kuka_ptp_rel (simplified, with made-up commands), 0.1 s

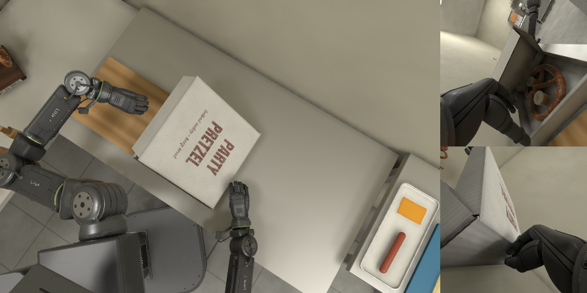R joints 44 8 -88 74 -10 17 54, 396 225 39, 6 73 -68, 5 68 73, 4, tips 13 31 105, 17 47 106, 3 47 105, -11 48 103, -23 49 92. L joints -67 19 78 115 -58 73 84, 146 507 177, 45 10 -89, -71 65 -28, 38, tips 8 5 104, 18 -45 105, 4 -46 105, -11 -46 102, -23 -48 92. Torso joints 768. Base. Camera 335 149 1153, 4 20 -98, 99 -17 0

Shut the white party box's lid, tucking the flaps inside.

R: PTP_REL {A1 0.04, A2 0.04, A3 -0.01, A4 0.10, A5 0.01, A6 -0.06, A7 0.04}
R: GRIP(3.8)
L: PTP_REL {A1 0.19, A2 0.84, A3 2.93, A4 3.05, A5 -0.57, A6 0.24, A7 4.69}
